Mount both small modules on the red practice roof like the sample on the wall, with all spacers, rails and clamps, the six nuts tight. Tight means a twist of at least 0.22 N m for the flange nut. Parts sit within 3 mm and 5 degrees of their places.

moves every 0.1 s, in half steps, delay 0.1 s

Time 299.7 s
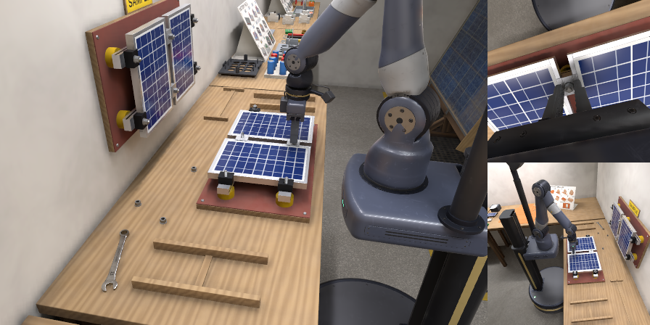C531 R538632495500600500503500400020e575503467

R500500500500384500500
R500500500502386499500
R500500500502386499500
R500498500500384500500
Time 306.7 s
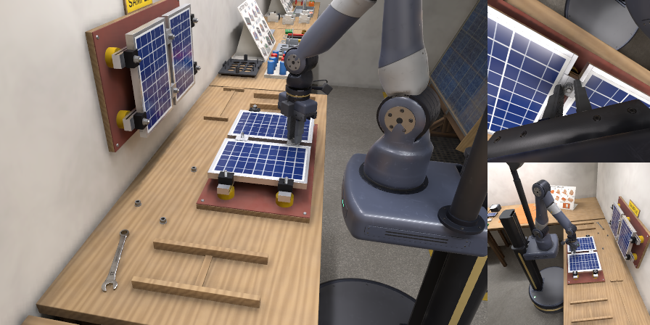C531 R539632495500600500556500417020e575503468

R500498500500504500480
R500498500500512500500
R500500500500548500500
R500500500500588500500
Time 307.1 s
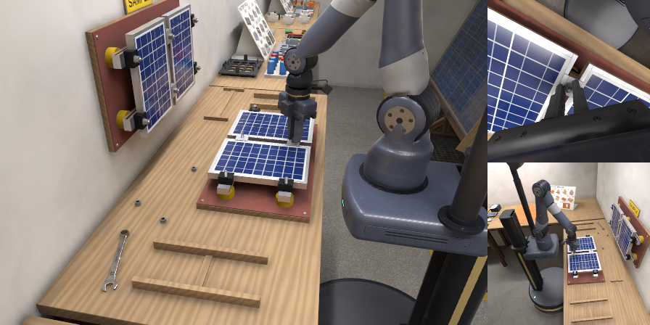C531 R539632495500600500548499413013e575503467

R500500500500608500500
R500500500500610500500
R501500502500610500500
R501500502500608500500
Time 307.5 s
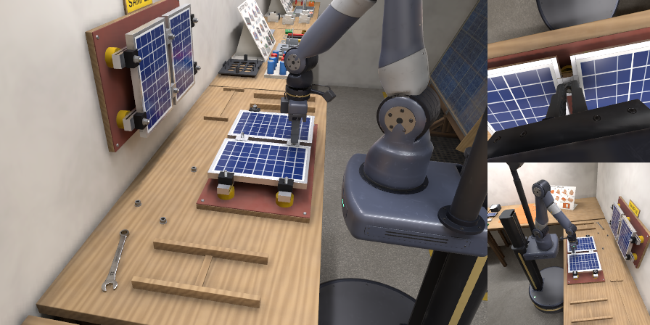C531 R539632495500600500471500404012e575503467

R501500502500608500500
R501500502500610500500
R501500502500610500500
R501500502500608500500
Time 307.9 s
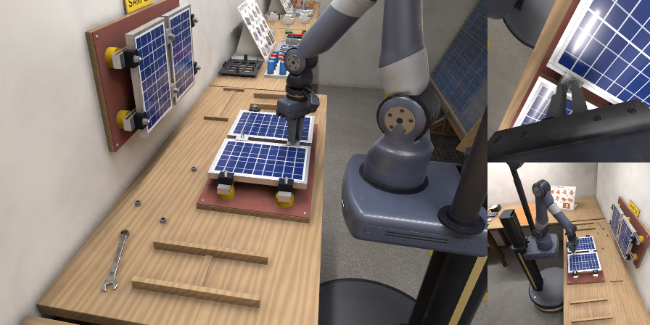C531 R538632495500600500410500457012e575503467

R501500504500610500500
R501500504500608500500
R501500504500610500500
R503500503500608500500
